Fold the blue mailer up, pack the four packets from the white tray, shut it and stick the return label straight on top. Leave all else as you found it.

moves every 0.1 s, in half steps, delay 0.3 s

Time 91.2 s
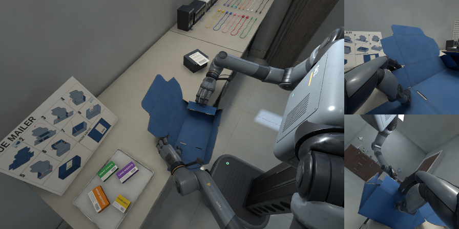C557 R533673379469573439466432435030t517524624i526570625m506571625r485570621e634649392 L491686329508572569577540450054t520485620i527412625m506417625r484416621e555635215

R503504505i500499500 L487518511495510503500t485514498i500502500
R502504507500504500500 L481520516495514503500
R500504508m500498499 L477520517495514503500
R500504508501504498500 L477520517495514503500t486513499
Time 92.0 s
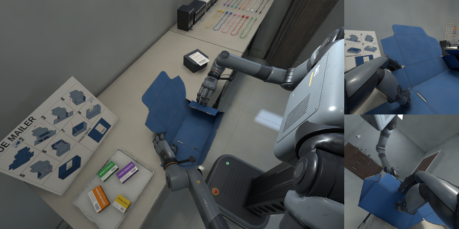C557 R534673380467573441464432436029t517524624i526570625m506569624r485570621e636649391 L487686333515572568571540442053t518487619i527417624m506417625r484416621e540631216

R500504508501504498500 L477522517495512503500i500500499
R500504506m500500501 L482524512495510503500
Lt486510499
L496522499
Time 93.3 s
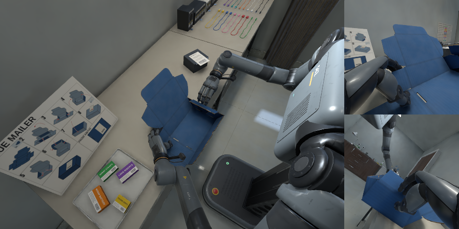C557 R536674382465573442462432437029t517524624i526569625m506570625r485570621e638649391 L482685338525571566566538435060t517487621i527413626m506409625r483409621e523622221

L503504497501498488500t489519497
L507506498502500486500t491518497i501489497
Rm500500501 L511512499502500486500t495515497i500497499
L511516499501498490500t497514498i500500499
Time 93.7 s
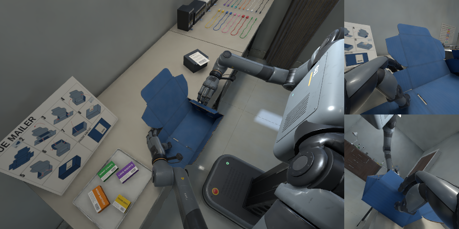C557 R535674382465573442462432437029t517524624i526569625m506570624r485570621e638649391 L481684337529568567570532436076t511496621i528400624m506406625r483406621e521619221

L509524498t499512498i500503501
L507530498501500498500t500512498i499504501
R498502501 L508536500t500511498i499507502
R498502501 L510536503t499512498i499507501
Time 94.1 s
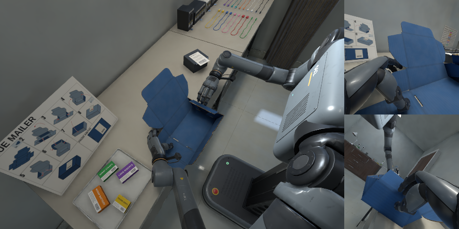C557 R535674382465573442462432437029t517524624i526569625m506570625r485570621e638648391 L482684337534565568573528437081t511500621i529398623m506406625r483406621e519617221

Lt497511498
Rm500501500
hold
Lt493507499i500503500m500501500r500501500
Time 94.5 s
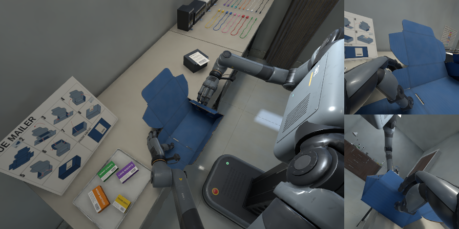C557 R535674382465573442462432437029t517524624i526569625m506569625r485570621e638648391 L482686337535565567572527436078t519500621i528405624m506406625r483406621e518617222

R499502502 L512526501503502503500t496495502i499507501m500507500r501507500
R501502504 L513526497505504503500t496489502i499507500m500511500r501511500
L511524497508506502500t496494502i499506500m500505500r500505500
R499502504 L510522501508508502500i500499500m500505500r500505500
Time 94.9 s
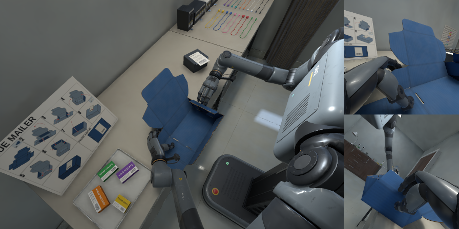C557 R535674382465573442462432437029t517524624i526569625m506569625r485570621e638649391 L482686337536565567572526436076t520500621i528408624m506407625r483407621e517617223

R499502504 L510520501509508506500t494497500
L511520499510506511500t494493500i500506500r501507500
L513518497509506515500t495479498i499516499m500506499
L511516499506506516500t496468494i498523498m500509498
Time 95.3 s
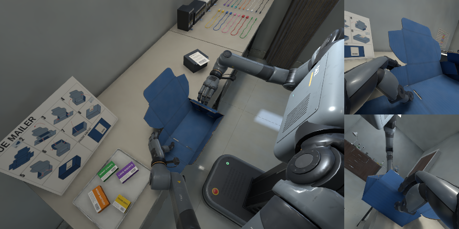C557 R536674382465573442462432437029t517524624i526569625m506570625r485570621e638648391 L484686336540562568568530433060t523490624i527412625m506416625r484414621e515615224

R496502501 L506514500503502511500t495478496i499515499m500506499
R496502499 L504510499501500504500t496512502i500499501m500502501r500504500
Ri500501500 Lt497527504i501486501m500494501r500498501
L502508501t497527503i501484501m500494501
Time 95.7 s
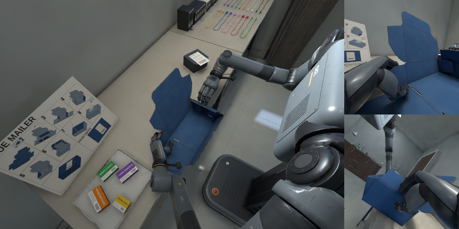C557 R536674383465573442462432437029t517524624i526569625m506570625r485570621e638648391 L485687335538562569561540431023t520465621i526429624m506423623r484420621e516617224

Lt496526502i501492500m500495500
Rm500499500 Lt495527501i500499500
Rm500499500 Lt494529500
R498500499 L500502500500500500500t493530499
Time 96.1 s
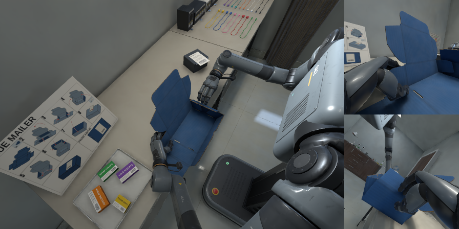C557 R535674383465573442462432437029t517524624i526569625m506570625r485570621e638648391 L485687335537561570561541432038t521473622i527417625m506419624r484418621e517618224

Lt492530499
Lt491526498
L502514494t491522498
Lt490520497
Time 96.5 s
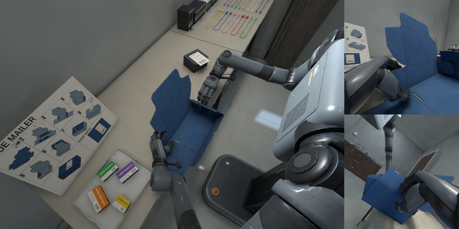C557 R535674383465573442462432437029t517524624i526569625m506569625r485570621e638648391 L485685336537561570561542432052t520487623i527417625m506418624r484418621e516617224

Lt490518497
Lt489517497
Lt489514497
Ri500501500 Lt489513497
Lt489512496
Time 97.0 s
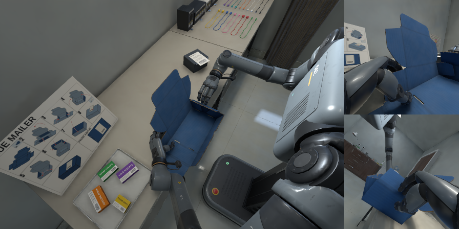C557 R535674383465573442462432437029t517524624i526569625m506569625r485570621e638648391 L485685336537560570561541432057t520491623i527418625m506418624r484418621e516617224

L503520490t489511497
R498502499m500501500 L503524490496498501500t489509497
L503526490
L500524492496500501500
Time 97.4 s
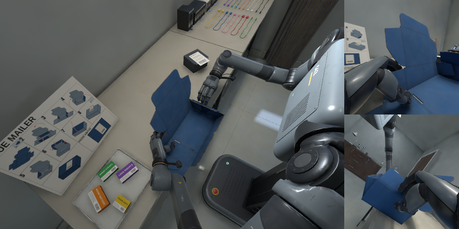C557 R535674383465573442462432437029t517524624i526569624m506569625r485570621e638648391 L485685336538560570561541432055t519490622i527418625m506418624r484418621e516617224

Lt488512499
Ri500501501 L497520495
Lt487512499
hold
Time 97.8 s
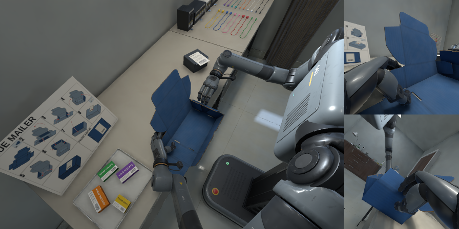C557 R536674383465573442462432437029t517524624i526570624m506570625r485570621e638648391 L486686336538561570562540432052t519486620i527418625m506418624r484418621e517617224

Lt486512499
Ri500501500
hold
Lt486512499
hold
Lt485512499
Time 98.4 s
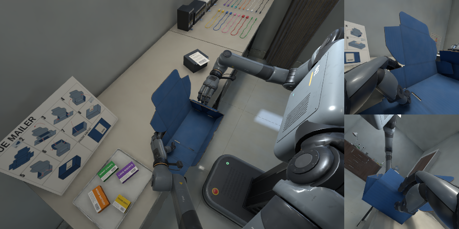C557 R536674383465573442462432437029t517524624i526570625m506570625r485570621e638648391 L486686336538561569562539432052t518486620i527418625m506418624r484418621e516617224

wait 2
Ri500501499
Lt485511498
hold
Ri500500501
hold
R496504499500500500500 L496520493
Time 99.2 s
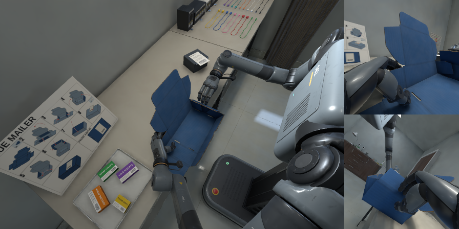C557 R536674383465573442462432437029t517524624i526570624m506570624r485570621e638648391 L486686336538561569562539432052t518486620i527418625m506418624r484418621e516617224

Ri500499500
hold
R496502499
L496522493499500504500t494508503i500504500m500504500r500505499
L497526489502498507500t498500504i499510500m500510500r501510499
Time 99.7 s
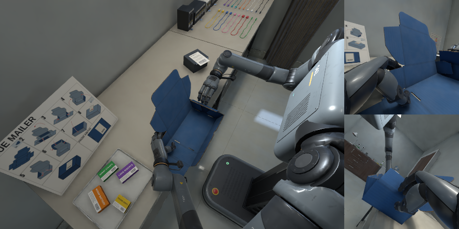C557 R536674383465573442462432437029t517524624i526570625m506570625r485570621e638648391 L486686336538561569562539432052t517486620i527418625m506418624r484418621e517617224

L499530487504496509500t498497503i499512500m500512500r501512500
L504526491505498512500t496498502i500505500m500505500r500505500
L507522498505500512500t493499501i500499500m500504500r500504500
R497504503 L506520500505502512500t493506501i500504499m500501500r500505500
L506520500505504514500t494493499i499513498m500505499
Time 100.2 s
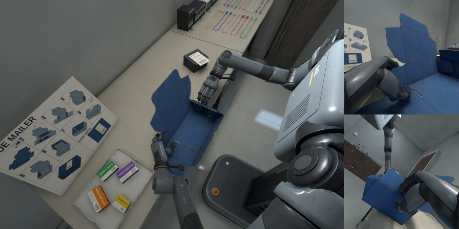C557 R536674382465573442462432437029t517524624i526569625m506570625r485570621e638648391 L486687334535561572561544434034t524478622i526427625m506428624r485428621e518618223

Ri500500499 L508518500504506516500t496481494i498521495m500508497
R498502501500502500500 L509518498505508514500t496475491i498523493m500509496
L509516496505510514500t498485495i499515495m500505498r500505499
R498502499500500500500 L509514498503510511500t499491498i499512498m500507500r500504499
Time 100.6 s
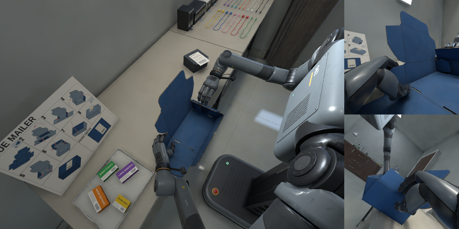C557 R536674383465573442462432437029t517524624i526569625m506570625r485570621e638648391 L487687333531560574555552434024t524470621i526428625m506431624r486432621e520620222

Ri500501501 Lt499500501i499508499m500504501
L504510499t498506503i500506500m500502502r500502499
R496502499 Lt497510503i500503500m500498502r500501500
Lt497512503i500502500m500497501
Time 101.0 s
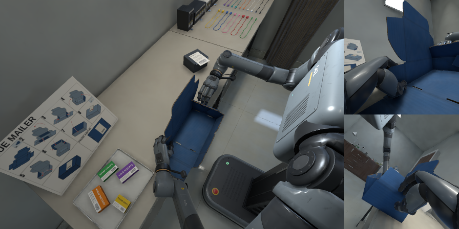C557 R536674383464573442462432438029t517524624i526569624m506570625r485570621e638648391 L488688333530560574545559433003t520459619i525438623m506440622r486433621e520621223

R497502495 L504512499496500499500t497514504i500501500m500497501r500499500
R494502490500498500500 L504512499493500502500t497515504
R491502485i500502501 L504510499491500504500i500501500
R489502480500498500500 L504512499491500504500t496516503i500499500m500499500
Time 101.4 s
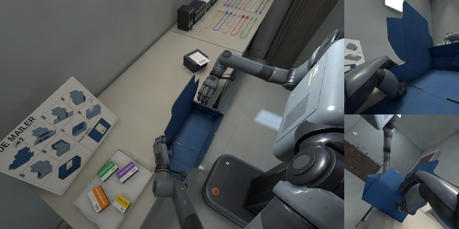C557 R535674383464573442462432438029t517524624i525569624m506570625r485570621e638648391 L488688333530560574545559433005t520461619i525438624m506439623r486434621e520621224

R489502479500498500500i500505501 L504512499491500504500t497515503r500499501
R487502478502498499500i501507501 L504512499491500504500
R488504484502498499500 L502512499491500504500t497515504
R489506495i500504501 L499512504r500501500
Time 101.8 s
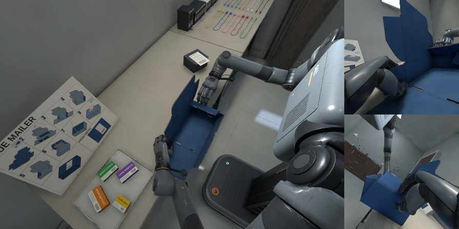C557 R534673380465573441463431437027t517524624i525566624m506570624r485570621e637649390 L488688333528565571544557430008t520462620i525438624m506438624r486433620e519620223

R491508504i500499500m500504503 L496512509
R489508510501502498500m500505503 L492514514498502499500
R487508511i500497499m500505503 L491516518t496513504i501494501m500493501r500498500
R488508513501502498500 L490518522t494514504
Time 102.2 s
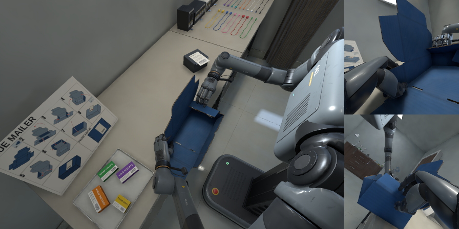C557 R533673379466573441464432436029t517524624i526573625m506567622r485570621e636649390 L488688333527568568542555428010t520464620i525437624m506437624r486432621e519619222

R493506513i500499500m500503502 L494518517498500499500t493516503
Rm500502502 Lt492518504i500498500
L500518506t491520504
R498502501500500500500m500500501 L498502501500500500500t490522503 B500500500
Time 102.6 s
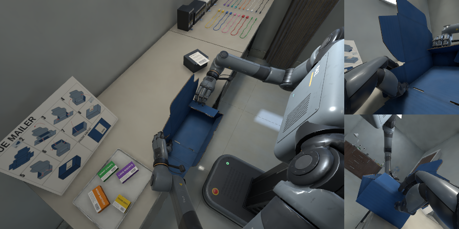C557 R532673381465573441463432437030t517524624i526570624m506571625r485570621e634649391 L486687336527568568541555428017t522465621i525432625m506431625r485431621e518619224

Lt490523503
Lt491523501
Rm500499500 Lt491521501
R496504499m500498499 Lt491521501
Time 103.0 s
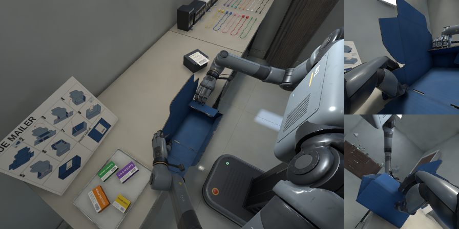C557 R532673382465573441464431437030t517524624i526570625m506572626r485570621e634649391 L486686337528568568541556428024t518472623i526431625m506430625r485431621e517619225

L497518495t492522500
R496504501m500498499 L497520497
R492506506501500498500 L495526503496500499500t492523500
R491508510501502496500m500497499 L493532511494500498500t491523500
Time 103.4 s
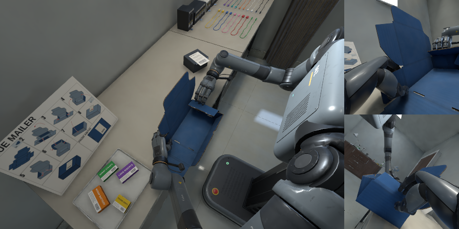C557 R532673381465573441464431437030t517524624i526570625m506571626r485570621e634649391 L486685337528567568541556428026t517473624i526431625m506430625r485431621e517619225

L495534511
R494508509 Lt489522500
Lt488522500
L500534508t487522500
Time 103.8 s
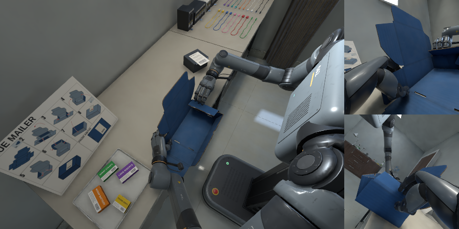C557 R531673382465573441463432437030t517524624i526570625m506571625r485570621e633649392 L485685338529568568541555427028t519475623i526431625m506430625r485431621e516619226

Rm500497500 L500532508t487526499i500496500m500496500r500496500
R498506501 L498526506t486533497i501490500m500491500r499490500
R502508501 L499518504t486541495i501486500m500486500r499486500
R502508499m500497499 L499512498498498499500t486547492i502483500m500483500r498483500
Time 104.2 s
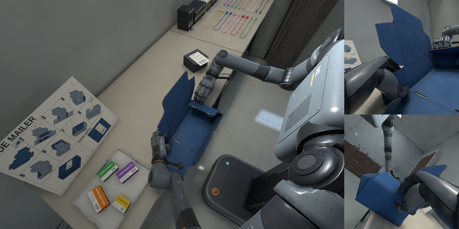C557 R531673382465573441463432437029t517524624i526570625m506570625r485570621e633649392 L485685338529568567541554427029t519476623i526430625m506430625r485430621e515618226

R503506495 L498508483494494498500t488550487i502483499m500482499r498483500
R504504491 L495508464487484493500t490552483i502483500m500482500r498482499
R505504489 L492510444480476489500t491550477i502483498m500482499r498483499
R503504488m500500501 L489510439479472486500t492536479m500488500
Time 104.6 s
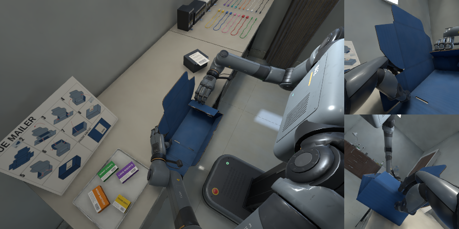C557 R532673383465573441462432437029t517524624i526570625m506570625r485570621e634649392 L485683340529568567542554427057t516487625i527414625m506414625r484414622e515618226

R500504492m500502501 L486504445481470487500t493520485
R501502496 L490484450478470488500t497512491i500498500r500498500
L503470449471472490500t503495504
R504500501 L521458452463476492500t506486509
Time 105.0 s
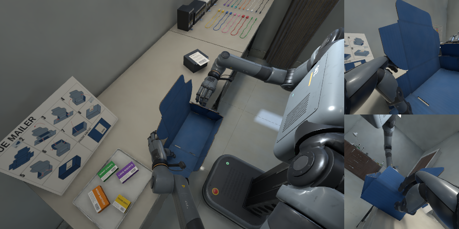C557 R533674380465573442462432437028t517524624i526570625m506568624r485570621e636649391 L483682329525575562560538429096t511529613i529395623m506394625r482394621e520612217

L534452457454480494500t506485509
L552454483447486497500t504488506
L571460512443494496500
R499502502 L583466540443502496500
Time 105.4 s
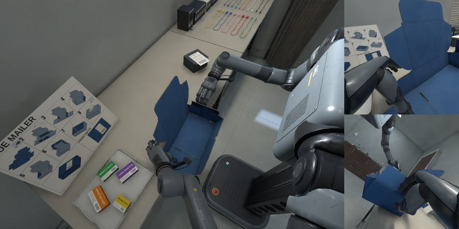C557 R533674380466573441462432437029t517524624i526569625m506569625r485570621e636649390 L486674316519588543577514437096t515519619i529394623m506393625r482393621e533606205

L589476556448506495500
L593484562456510495500
L597494563463514492500i500502501
Ri501506502 L599500565470518488500
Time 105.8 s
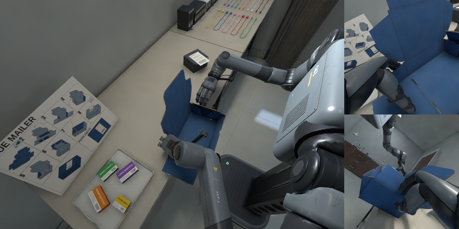C557 R533674380466574442462432437027t517524624i525566624m506569625r485570621e636649391 L500668320521597510579489439096t516513622i529393623m506393625r482393621e527607209

Ri500504501 L602508570475520485500
Rt499508499i500501500r500498500 L605524573477526484500i499507503m500498499e471552619
R497504503498500501500t501522499i500496499m500498499r501494500 L484500500502502501500t500497501i499513505m500500499r500503500e502490484 B500500500
Ri500495499 Li499509503m500500498 B500500500
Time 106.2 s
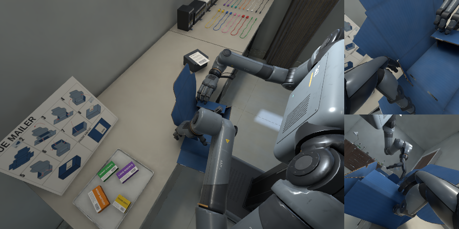C557 R535672383466575443461434436042t517511624i526570625m506569625r485570621e637648392 L515666328525596486578472444096t516513622i530388621m506395626r482393621e516622229

R492500490491498504500 L450482479515504504500m500498498
hold
Li500503501m500497499
L501500502498510499500i500498499
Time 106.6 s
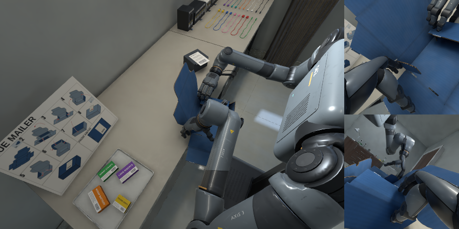C557 R536672385468578446460437434044t516508624i525568624m506568624r486564621e638647393 L518667331526595486580470448095t517510623i529399625m506399625r482396621e515625234

Rt500503500i500497500m500499501 Li500496499m500500501
Rr500498500 L501502502i501495499
Rt500503499i500498499m500501500r499506500
Rt500504499i500496499m500498499r500503500 L498498499t500496501i500500499m500503500r500503500
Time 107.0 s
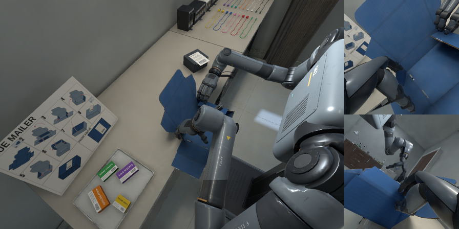C557 R535672384466575443461434436025t517526623i525568624m506567624r486564621e637648392 L516666329525596486579472445095t517510623i528402626m506396624r482396621e515623232

Ri500495500m500497500r500496500 L497482503i500502500m500504500r500505500
Rt500502500i500496500 L501470513499500502500m500504500
Rt500500501 L521482532502496507500t500491502i500499500m500501500r500502500
Rm500499500r500496500 L543502550505494512500t500499500i501495498m500501500
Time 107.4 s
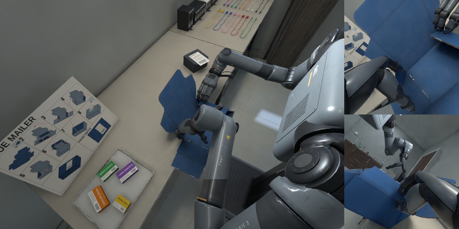C557 R535672384466575443461434436021t517528622i525566624m506566624r486567621e637648392 L515666329525596485578471445092t517508623i528401626m506397625r482398621e515623232

Rm500499500 L553512559505494514500t500496501i501496499m500501500
Rt500499500 L552516561503494511500t500489501i500502500m500504500
Ri500498500m500499500r500499500 L545526559502496507500t501479502i500507501m500506500
Rr500499500 L537538555t501483501
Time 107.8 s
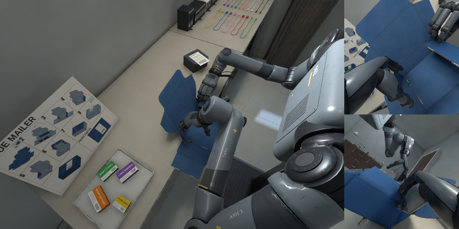C557 R535672384466575443461434436019t517529623i525564624m506564624r486559621e637648392 L521663338519597488581478446085t517503624i528403626m506400625r483401621e513627240

Rt500497500i500505500m500505500r499512500 L522550541501500502500t500512498i501492498m500498500
Rm500506500 L510562523i501486497m500496500
Ri500504500m500504500r499508500 L504568509m500496500
Rt500498500i500504500m500503500r500503500 L499562502e509504490
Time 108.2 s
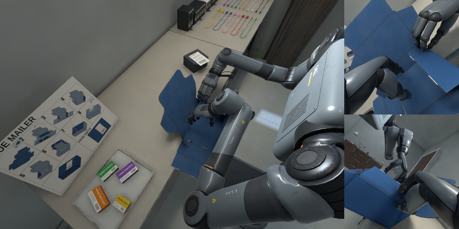C557 R535672384466575443461434436019t517528623i525564625m506563624r486558621e637648392 L530670350515598490584482448060t517486626i527413628m506405625r483401621e515635256

Rm500501500r500501500 L498540499i500499499e502500492
L498516499
Lt500501500i500499499
hold
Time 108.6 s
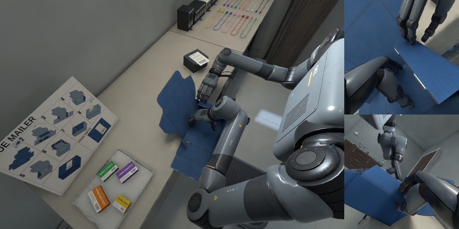C557 R535672384466575443461434436028t517525623i526570624m506569624r485569621e637648392 L531684353514598490584483448088t517505624i528400625m506401625r483401621e518638257

L500506500500498500500
Rt500499501i500500501 L499520502500494500500
L499530504502490499500
Ri500499500 L501522502
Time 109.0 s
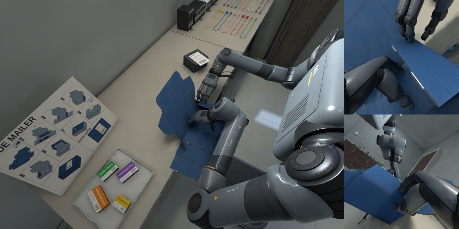C557 R535672384466575443461434436029t517524623i526571624m506569624r485570621e637648392 L531684353514598490584483448087t517506624i528403626m506401625r483401621e518638257

Ri500499500 Li501494497m500497501
R498502501 L502518499i501493497m500496502
Li501492496
R495502503 L501518498i501491495m500495502
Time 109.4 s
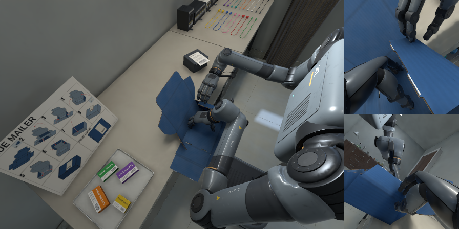C557 R535672383466575443461434436030t517523624i526570625m506569624r485570621e637648392 L530687353513599493587485452086t517506624i528404626m506403623r483401621e519639258

R488502505 L493518502i501492495
R481502510500502500500i500499500 L483518508496502493500i500500499m500493501
R474502514 L474518512496504493500i499505502
R469502517500504500500 L465518514i500504503m500487501
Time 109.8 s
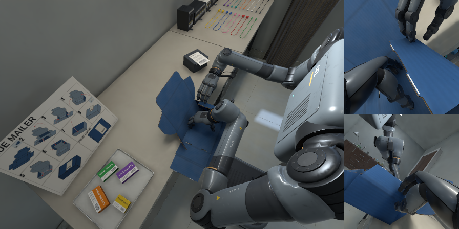C557 R535672384466575443461434436030t517523624i526570625m506569624r485570621e637648392 L530687353512599493587486452089t517506624i529397623m506404624r483401621e519639258

R467504516 L463518515497504495500i500503502m500485501
R467504516501504498500 L463518513497504495500m500483501
R467502516 L464518511m500482500e486488507
R469502515500504500500i500500499 L464518511496504493500m500481500
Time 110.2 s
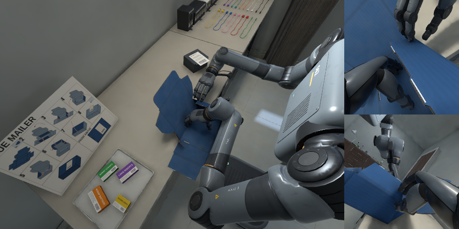C557 R530671386465575444460434437029t517523624i526569625m506569624r485570621e633648394 L525687356513599493586486451084t517506624i528401625m506409624r483401621e518638259

R474502514 L468520510m500479499
R481502510 L476520506m500478499
R488502505 Lm500476498
R493504502 Li500499500m500475498
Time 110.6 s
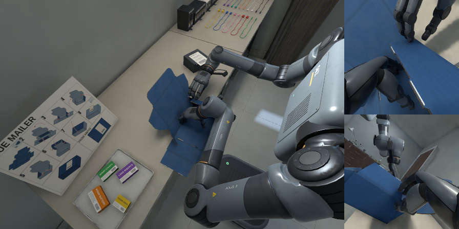C557 R524671389464575444459434438029t517523624i526569624m506569624r485570621e627647395 L519686359513599492584485448084t517506624i528402625m506408625r483401621e515636261

Ri500501501 Lm500476497
Lm500475497
R499504502
R508502502 L495524497m500479497
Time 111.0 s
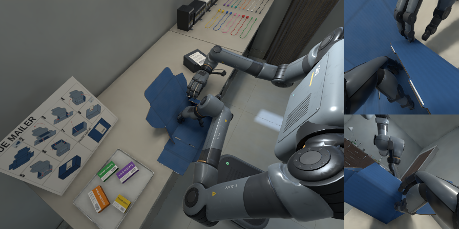C557 R522671390464575445459434438029t517523624i526569624m506569624r485570621e625647396 L517686360513599493584485448087t517506624i528401625m506405625r483401621e514635261

R516502502i500501500 L497526495m500480497
R521504499498500499500 Lm500483498
R522506495498498501500
R520508493498496501500 L495526497m500486499
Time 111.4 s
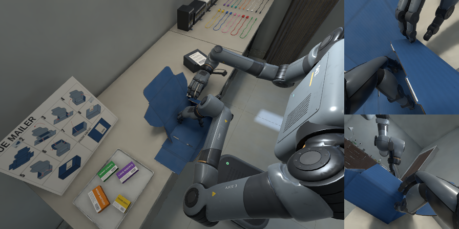C557 R524671390464575445459434437030t517523624i526570625m506569624r485570621e626647396 L517686360512599493585486448090t517506624i528401625m506397624r483401621e515635261

R520508493496496501500 Lm500487499
R521508491496496501500 Lm500488500
R521508491495496503500 Lm500489500
R521510491495496503500i500499500 Lm500490500
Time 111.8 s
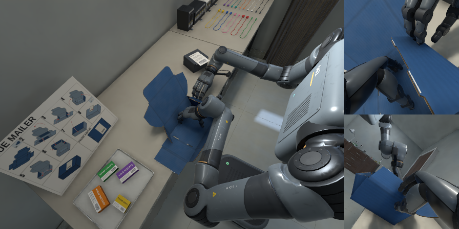C557 R530672388464574443460432438030t517523624i526570625m506569624r485570621e631648394 L518686360511599493585487448091t517506624i528401625m506396623r483401621e515636261

R517508492496496501500 Lm500491500
R507506496 Lm500492501
Lm500493501
Lm500493501
